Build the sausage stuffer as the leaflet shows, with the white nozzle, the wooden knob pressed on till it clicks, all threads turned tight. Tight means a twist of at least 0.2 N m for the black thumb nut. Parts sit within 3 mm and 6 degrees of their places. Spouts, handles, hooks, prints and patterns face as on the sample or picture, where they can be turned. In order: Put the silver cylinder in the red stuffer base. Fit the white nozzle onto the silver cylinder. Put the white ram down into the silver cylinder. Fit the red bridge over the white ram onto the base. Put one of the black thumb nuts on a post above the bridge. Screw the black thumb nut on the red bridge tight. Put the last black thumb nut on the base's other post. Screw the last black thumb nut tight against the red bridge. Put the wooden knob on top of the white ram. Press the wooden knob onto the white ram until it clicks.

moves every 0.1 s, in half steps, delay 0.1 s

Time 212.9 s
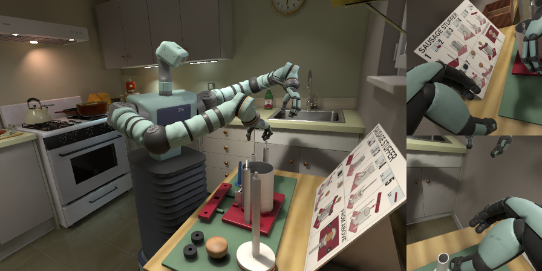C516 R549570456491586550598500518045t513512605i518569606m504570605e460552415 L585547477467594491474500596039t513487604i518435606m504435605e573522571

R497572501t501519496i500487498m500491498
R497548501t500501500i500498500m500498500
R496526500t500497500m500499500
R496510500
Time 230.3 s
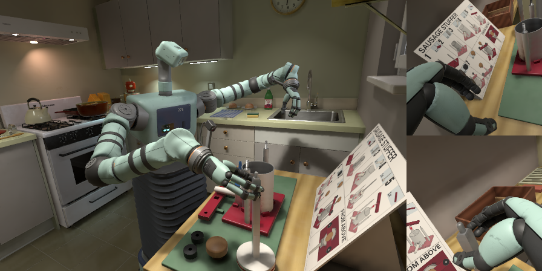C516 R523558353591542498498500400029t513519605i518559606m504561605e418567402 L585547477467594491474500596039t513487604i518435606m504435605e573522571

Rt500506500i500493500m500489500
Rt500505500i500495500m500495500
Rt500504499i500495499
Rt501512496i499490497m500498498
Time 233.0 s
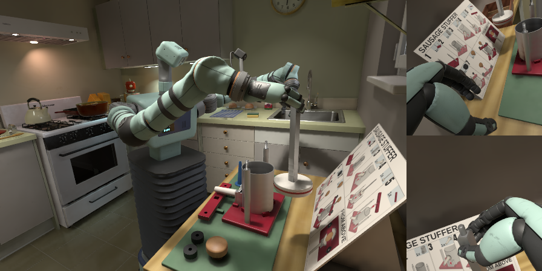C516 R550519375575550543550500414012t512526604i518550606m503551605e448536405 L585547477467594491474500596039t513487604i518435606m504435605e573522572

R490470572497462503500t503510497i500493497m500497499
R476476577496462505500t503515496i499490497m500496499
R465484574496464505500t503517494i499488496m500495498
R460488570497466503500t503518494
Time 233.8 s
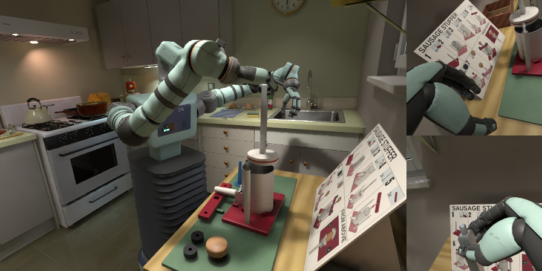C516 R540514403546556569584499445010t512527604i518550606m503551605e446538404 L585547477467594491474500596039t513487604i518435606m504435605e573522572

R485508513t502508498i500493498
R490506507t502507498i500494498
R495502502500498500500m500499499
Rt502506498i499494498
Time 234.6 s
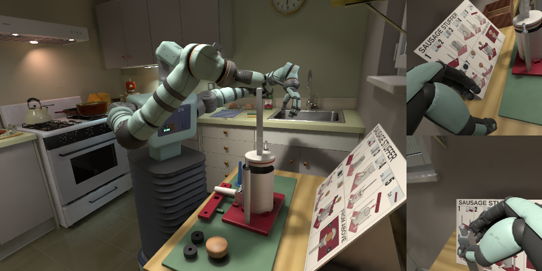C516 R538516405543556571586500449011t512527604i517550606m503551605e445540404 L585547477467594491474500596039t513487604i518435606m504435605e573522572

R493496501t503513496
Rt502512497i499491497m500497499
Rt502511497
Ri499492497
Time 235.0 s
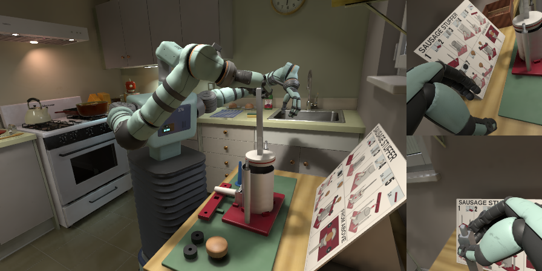C516 R538516405543556571586500448011t512527605i518550606m503551605e444540404 L585547477467594491474500596039t513487604i518435606m504435605e573522572

Rt502510497i500493497m500498499
Rt502508498i500494498
R494496499t502507498m500499499
R493500497
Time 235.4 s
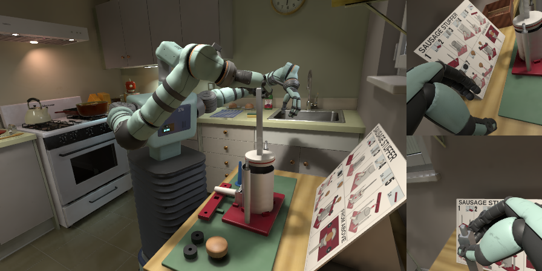C516 R538516405543556571586500448011t512527605i518550606m503552605e444540403 L585547477467594491474500596039t513487604i518435606m504435605e573522572

R492504494t502508498m500498499
R491504491i499493498
R490504489t503510497i499492497m500497499
R490504489
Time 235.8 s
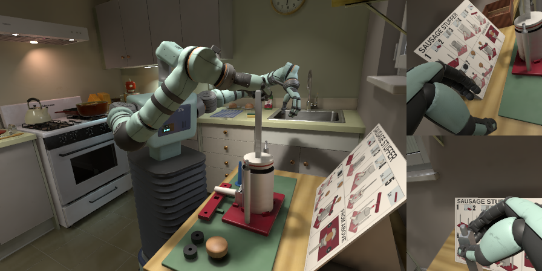C516 R537518403543556571586500448011t512527605i518550606m503551605e443541403 L585547477467594491474500596039t513487604i518435606m504435605e573522572

R489502491
R490502493i500493498m500498500
R493504497
R496504500i500492497
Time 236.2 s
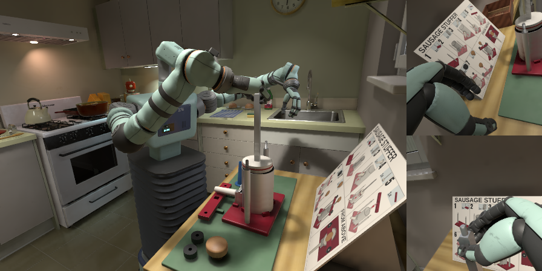C516 R536520401543556571586500448011t513527604i518550606m503551605e442542403 L585547477467594491474500596039t513487604i518435606m504435605e573522572

R497500503t502509497
R498498505t502508498i499493498
R499498508
R500498509t502509498
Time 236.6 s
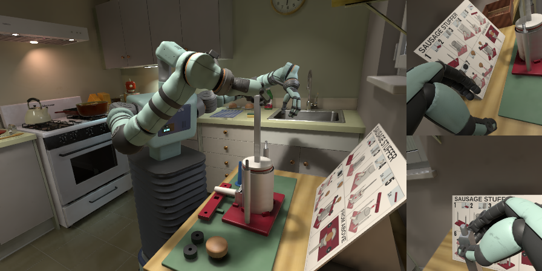C516 R536521402543556571586500448011t513527604i517550606m503551605e442543403 L585547477467594491474500596039t513487604i518435606m504435605e573522572

R501500507
R499502506t502507498i500494498m500499499
R498506504t501506498i500495498
R497508501t501505499
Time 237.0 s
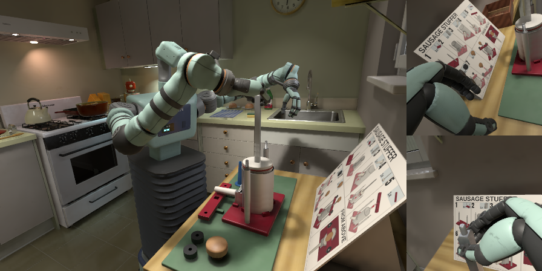C516 R536521403543556571586499449011t514527605i518550606m503551605e442544403 L585547477467594491474500596039t513487604i518435606m504435605e573522572

hold
R496504498t500509497i500492497m500498499
Rt500514496i499490497m500496499
hold
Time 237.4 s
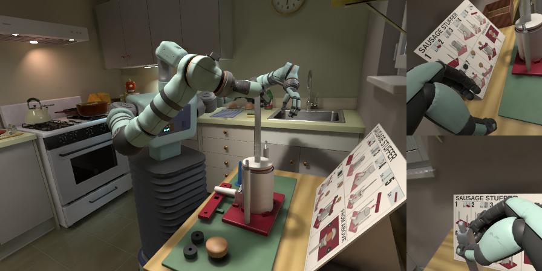C516 R536522403543556571586499449011t514527604i517550606m503551605e442544403 L585547477467594491474500596039t513487604i518435606m504435605e573522571

Rt499514495i499489496
R498502499503502499500t499513496
R496504498505504498500t499511497i500491497m501497499
R495504498509506495500t499509497i500492497
R495506496515508491500i499493497m500498499
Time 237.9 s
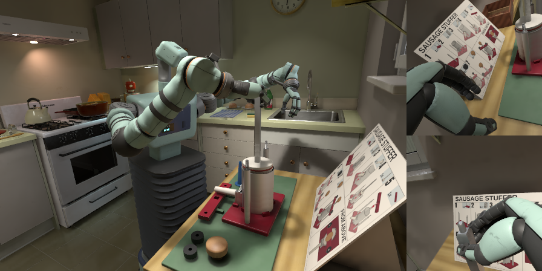C516 R536522403545553572585500447011t514527605i518549606m503551605e442545403 L585547477467594491474500596039t513487604i518435606m504435605e573522571

R495514496516510490500t499514495i499490496m500496498
R495524496512508492500t500521492i498485494m500494497
R496538498507504494500t500521492i499485494
R498554499
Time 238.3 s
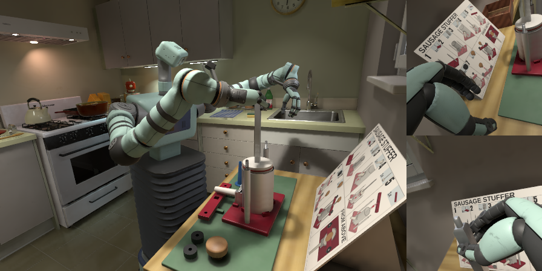C516 R536526402553542574581499442010t515528604i517550605m504551605e438554403 L585547477467594491474500596039t513487604i518435606m504435605e573522571

R498568499t499520492
R499576497
R498580499
R498582499
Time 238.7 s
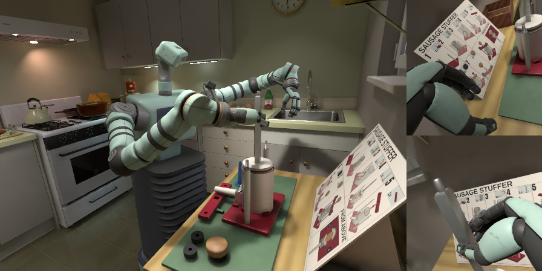C516 R536538402553542574581499442010t515528604i519550606m504551605e436561404 L585547477467594491474500596039t513487604i518435606m504435605e573522571

R498574499t497520492m500493497
R498560499
R498546499
R498534499
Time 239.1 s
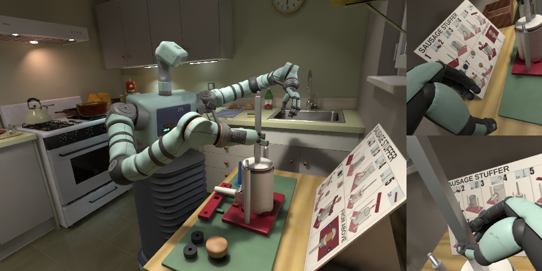C516 R536551402553542574581499442010t515528604i519550606m503551605e434571407 L585547477467594491474500596039t513487604i518435606m504435605e573522571

R497522501
hold
hold
R500512500t496519492i498484493
hold
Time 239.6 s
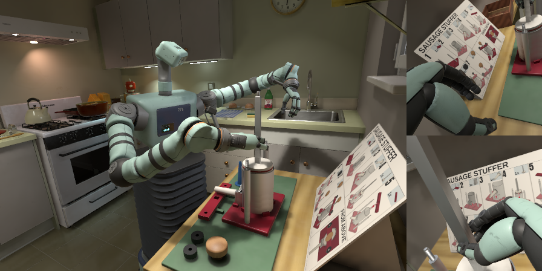C516 R536553402553542574581499442010t515528604i519550606m503551605e433572407 L585547477467594491474500596039t513487604i518435606m504435605e573522571

R498512499t498510497i499492497m500496499
Rt501500500i499500500m500500501
Rt500499500i499501500m500501500
Rt500499500i500502500m500502500
Rt499499500i500502500m500503500
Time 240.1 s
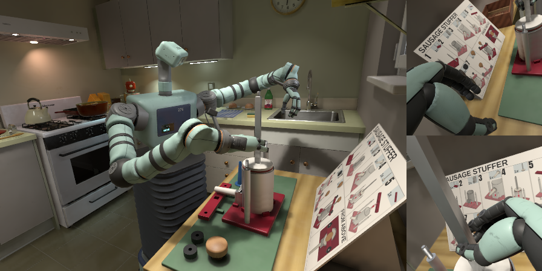C516 R536554402553542574581500442013t516526604i519551606m503552606e433572407 L585547477467594491474500596039t513487604i518435606m504435605e573522571

Rt499499500i500503500m500503500
Rt498496500i500506500m500503500
Rt498495500i499505500
R497498501t498497500m500502500
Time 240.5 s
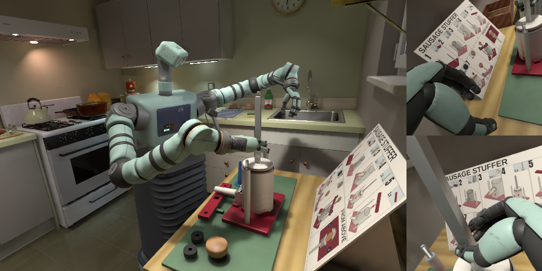C516 R536555402553542574581500442020t514523604i519555606m503556605e433572407 L585547477467594491474500596039t513487604i518435606m504435605e573522571

hold
R497490501
R497478501
R495466502
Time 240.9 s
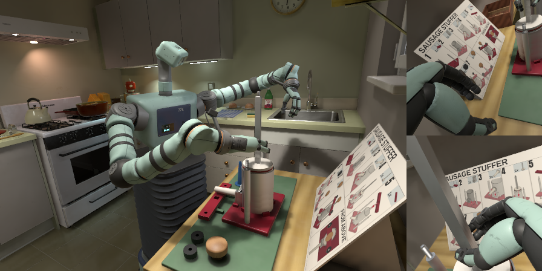C516 R536553402553542574581500442024t513521604i518558606m503557605e433571407 L585547477467594491474500596039t513487604i518435606m504435605e573522571

R495454502
R497446501
R497444501
R496444500
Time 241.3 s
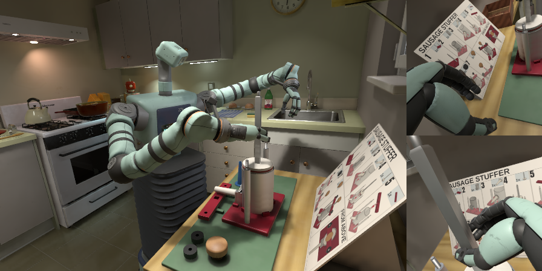C516 R536545402553542574581500442024t513521604i518558606m503557605e434566405 L585547477467594491474500596039t513487604i518435606m504435605e573522572

R496444500501500498500
R497444501
R497444503
R495450502
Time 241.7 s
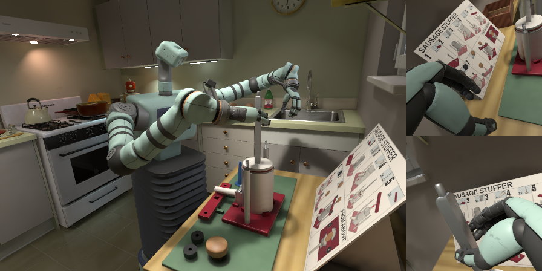C516 R536533402553542574581499442024t513521604i518558606m503557605e436559403 L585547477467594491474500596039t513487604i518435606m504435605e573522571

R496462500
R497474501
hold
hold
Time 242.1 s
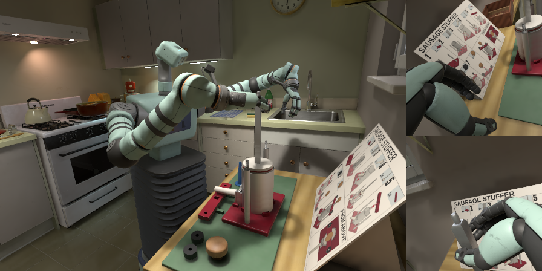C516 R536525402553542574581499442024t513521604i518558606m503557605e438553402 L585547477467594491474500596039t513487604i518435606m504435605e573522571

R496498500t500504500i500496500m500497500
Rt500506500i500493500m500495500
Rm500495500
Rt500505500i500493500m500495500
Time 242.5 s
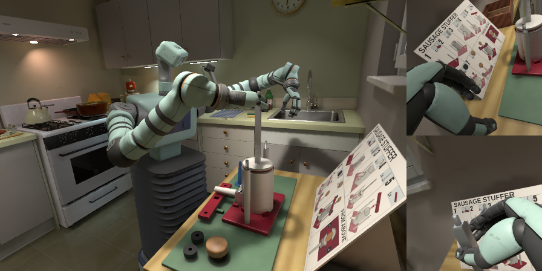C516 R536525402553542574581499442019t513524605i518555606m503555605e437553402 L585547477467594491474500596039t513487604i518435606m504435605e573522571

Rt500504500i500498499m500499500
Rt500501500i500497499m500499499
Rt501512496i499489496m500495498
Rt502524489i498481492m501490495
Rt504532483i498476488m501487494
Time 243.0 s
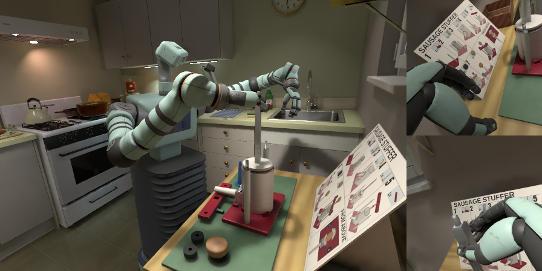C516 R536525402553542574581499442011t513528604i518551606m503552605e437553402 L585547477467594491474500596039t513487604i518435606m504435605e573522572

hold
Ri501476489
hold
hold
